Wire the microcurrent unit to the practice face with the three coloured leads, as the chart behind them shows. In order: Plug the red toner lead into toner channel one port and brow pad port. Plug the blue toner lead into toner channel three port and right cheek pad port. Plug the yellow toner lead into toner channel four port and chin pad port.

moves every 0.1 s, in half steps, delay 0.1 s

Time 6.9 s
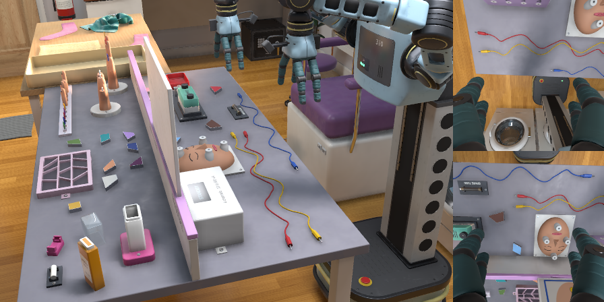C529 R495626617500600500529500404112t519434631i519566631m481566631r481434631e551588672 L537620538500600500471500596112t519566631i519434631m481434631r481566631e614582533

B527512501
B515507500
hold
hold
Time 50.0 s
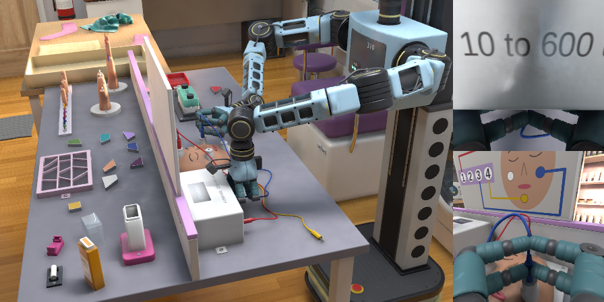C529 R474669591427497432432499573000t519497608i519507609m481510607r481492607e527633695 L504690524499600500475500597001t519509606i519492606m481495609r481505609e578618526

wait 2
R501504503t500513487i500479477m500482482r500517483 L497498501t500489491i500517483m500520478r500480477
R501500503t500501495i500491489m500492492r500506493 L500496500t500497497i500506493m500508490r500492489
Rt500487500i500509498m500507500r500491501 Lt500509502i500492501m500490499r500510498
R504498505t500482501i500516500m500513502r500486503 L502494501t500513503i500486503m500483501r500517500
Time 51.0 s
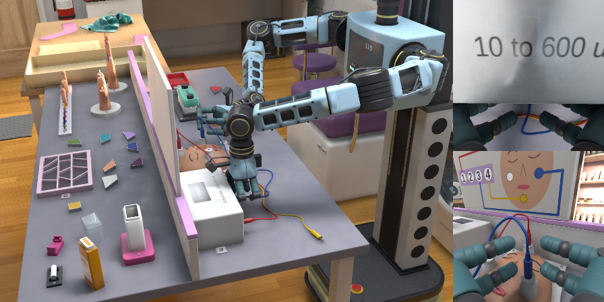C529 R475668594427498431431499573028t519477609i519521609m481522609r481478609e527632698 L504688524500600500474500597029t519523609i519478609m481478609r481522609e580616524

R547492557544428476500r500501500 L568458461499420504500e567462456
R545504556555418478500 L571472458501410506500i500501500
R542520561566420486500 L572486456502404504500
R538532566577424495500 L572494456502404504500
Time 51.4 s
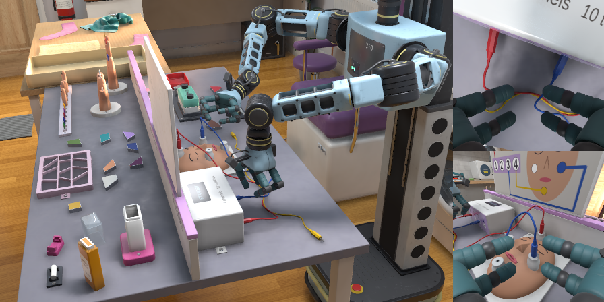C529 R485666602461524411408495539029t519477609i519523609m481523609r481477609e534624718 L516680517496600499434498575029t519522609i519477609m481477609r481523609e595609514

R539536564583432504500 L571502453504402505500e577510462
R543538559589440510500 L573508454503402507500e576520464
R542538553595452512500 L572514452503402507500e577520469
R538540548603464515500 L570520455505402508500e572528473
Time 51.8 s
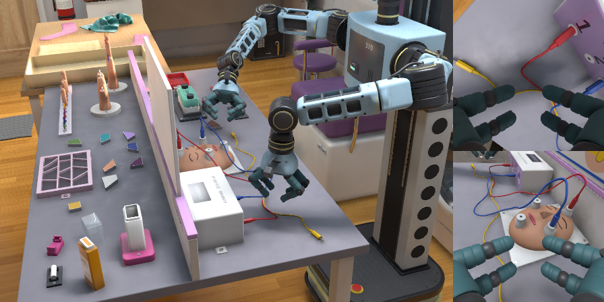C529 R493673611492563423401484498029t519477609i519523609m481523609r481478609e534618718 L527680509494600498404494529029t519522609i519478609m481477609r481523609e608611508

R531544544606474517500 L565524459507404507500e566530479
R527548539604482516500 L560530463507406507500e559532483
R525558535591490514500 L554538466506414506500
R521566530573496512500 L546546470504428505500
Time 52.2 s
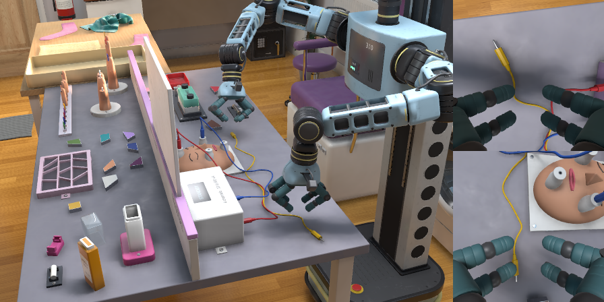C529 R498682619494595468405485473029t519477609i519523609m481523609r481478609e530605701 L538685502490599497404490475029t519522609i519478609m481477609r481523609e620617505

R515564524548498507500 L535546480503452502500
R509552515 L521540490
R506532509 L511526498
R503516507
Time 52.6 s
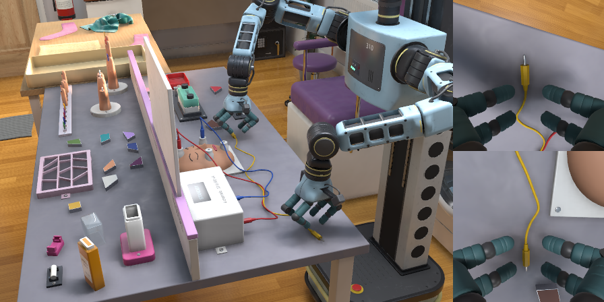C529 R500691622491599493406489469029t519477609i519523609m481523609r481478609e529605693 L543692498490599496414489451029t519522609i519478609m481477609r481523609e623619504

hold
hold
hold
R500510500502500501500t500505500i500495500m500496500r500505500 L501508503499500502500t500495500i500505500m500505500r500495500
